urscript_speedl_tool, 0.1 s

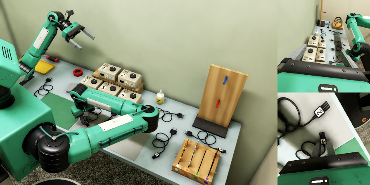R -264 1056 926, 2 100 0, -83 1 -56, 19. L -269 741 1216, 79 46 -40, -46 2 -89, 110. Base. Camera 1069, 2 67 74, 100 -2 0

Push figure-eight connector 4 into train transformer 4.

speedl(in_tool([0.006, -0.023, -0.074, 0.07, -0.11, 0.86]), a=5) # right
rq_move(255) # right
speedl(in_tool([0.000, 0.000, 0.000, 0.00, 0.00, 0.00]), a=5) # left
rq_move(0) # left
set_base([0.000, 0.000, 0.00])
